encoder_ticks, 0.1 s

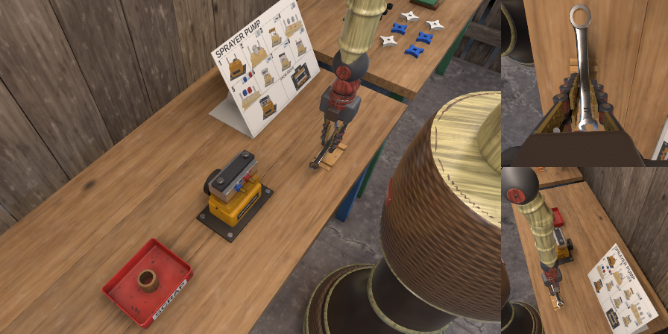R joints 38 32 53 94 -22 0 -89, 345 -245 82, 1 0 -100, 96 -29 1, 17. Torso joints 456. Camera 354 503 902, 18 -58 -80, -96 -29 0
2478,2414,2651,3119,1799,2048,1036,17,456

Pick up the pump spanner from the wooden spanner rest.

2383,2380,2626,3179,1817,2048,1051,0,456
